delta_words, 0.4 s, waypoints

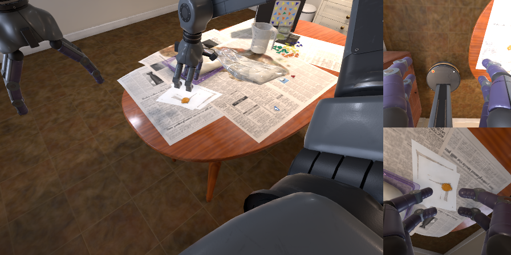R -15 495 651, -9 100 3, -30 0 -95, 51, tips 22 -38 165, 22 32 156, -22 32 156, -22 -32 156. L -315 312 394, 0 100 0, 78 0 62, 151, tips 22 88 176, 22 -88 176, -22 -88 176, -22 88 176. Camera 592, 0 76 65, 100 0 0

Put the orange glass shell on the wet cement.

R left 19 down 35 away 6 tipaway 1 ccw 9 tipleft 2 close 4t500504495i500498500m500498500r500503500 L right 0
